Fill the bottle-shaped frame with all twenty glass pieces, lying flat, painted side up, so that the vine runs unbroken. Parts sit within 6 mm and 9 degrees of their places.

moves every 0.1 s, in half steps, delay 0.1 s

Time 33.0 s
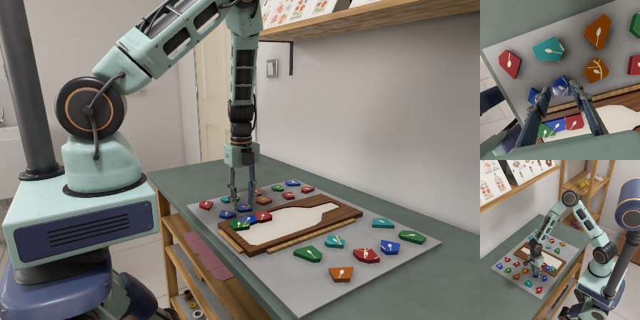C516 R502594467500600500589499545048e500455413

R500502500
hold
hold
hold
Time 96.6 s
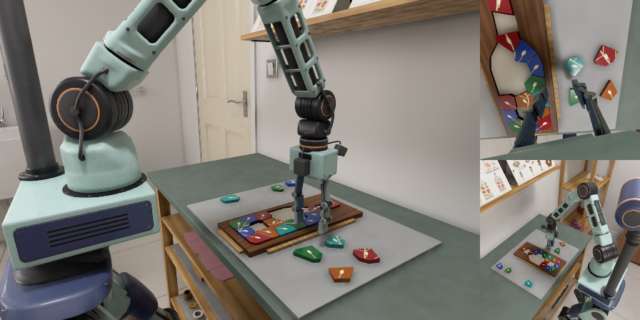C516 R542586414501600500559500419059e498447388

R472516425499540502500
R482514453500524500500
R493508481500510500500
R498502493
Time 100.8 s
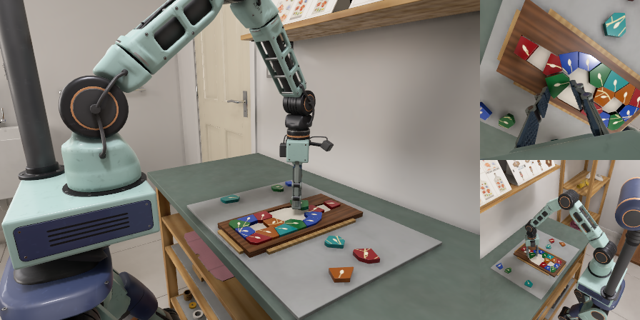C516 R542588457501600501477501403050e496453419

R500512497
R503516500
R503516503
R503512503500502500500
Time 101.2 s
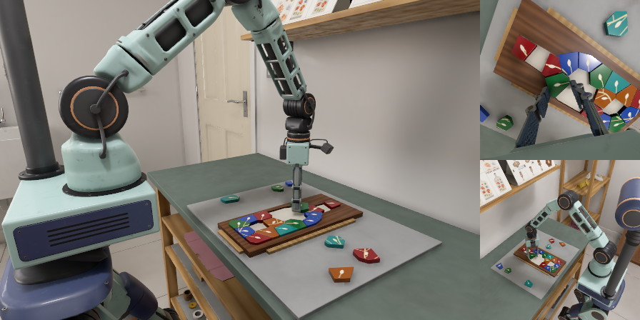C516 R543590456501600501477501403050e497454419

R502506501500502500510
R500502500500500500506
R500500500
hold
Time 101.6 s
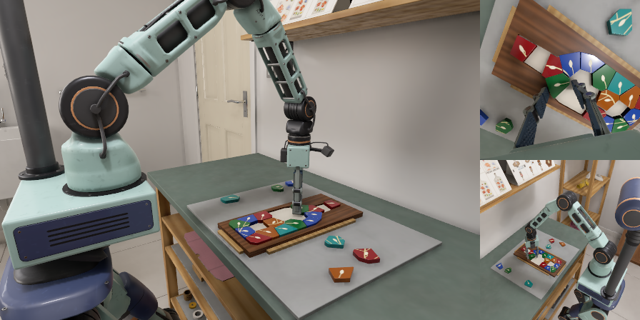C516 R543592457501600501476501403060e498456420

R500496500
R500484500
R500472503500502500500
R503474515500510500500
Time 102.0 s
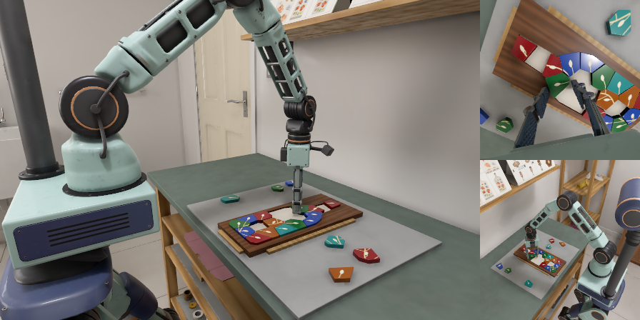C516 R543591457501600501476501403056e497455420

R504482538500520500500
R510490574499538502500
R513492604499556502500
R514496618500564500500
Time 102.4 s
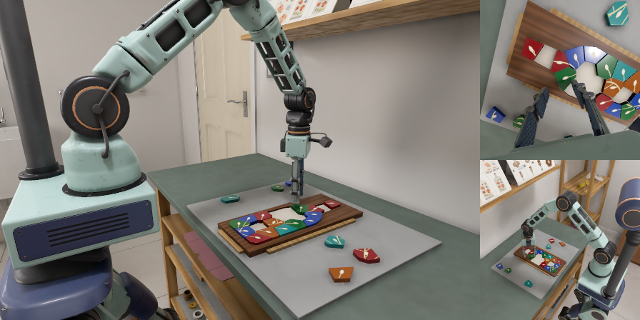C516 R544586465500600501461501408056e495455425

R514500621500566497500
R514504621500564500500
R514506621501564498500
R515508617501564498500
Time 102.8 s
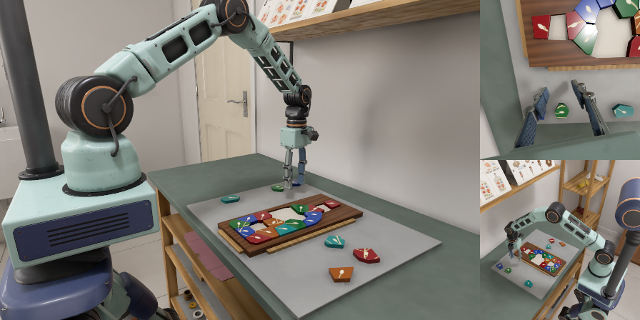C516 R547586491500600500422500437056e493468442

R515512614501562498500
R512516587503546497500
R508514555503528497500
R506506526503514497500
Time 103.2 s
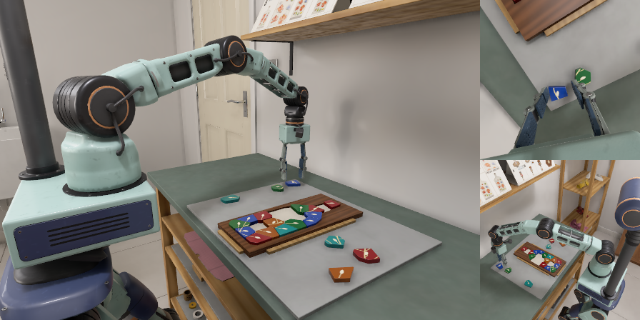C516 R549588514500600500403499475056e492490455

hold
hold
hold
R503512500
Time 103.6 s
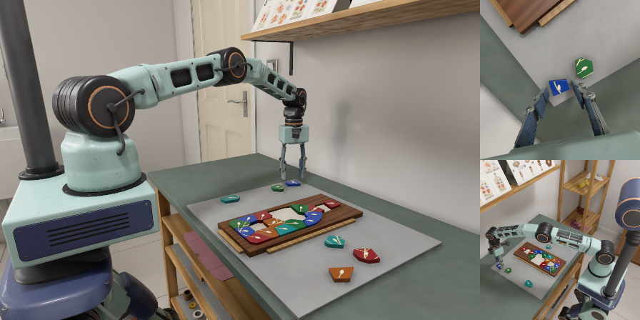C516 R550589518501600501402501481056e492495456

R503522500500502500500
R501524498
R501518498
R500510500
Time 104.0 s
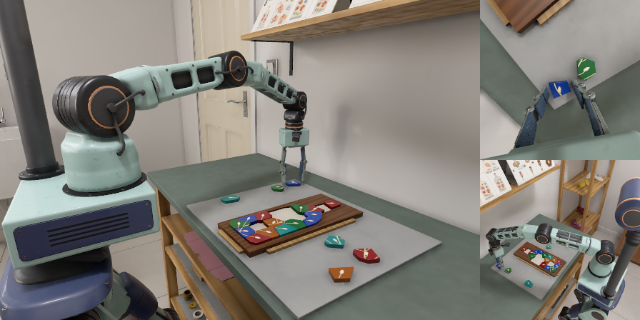C516 R550593518501600501402501482056e492497456

R500506500500500500484
hold
hold
hold
